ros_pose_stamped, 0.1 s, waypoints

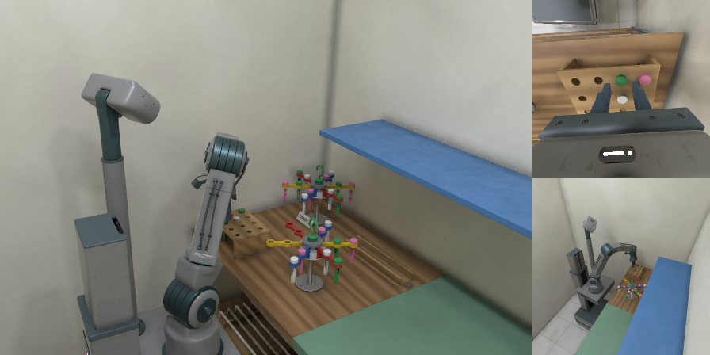R 324 395 111, 11 1 -99, -10 100 0, 35. Base. Camera -286 -1035 934, 43 81 -40, 89 -46 3
pose: {position: {x: 0.3235, y: 0.3949, z: 0.1113}, orientation: {x: -0.047, y: 0.997, z: 0.004, w: 0.057}}
gripper: {position: 0.0354}
base: {forward: 0.0000, left: 0.0000, turn_left: 0.000}

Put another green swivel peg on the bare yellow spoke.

pose: {position: {x: 0.3239, y: 0.3950, z: 0.0904}, orientation: {x: -0.046, y: 0.997, z: 0.005, w: 0.063}}
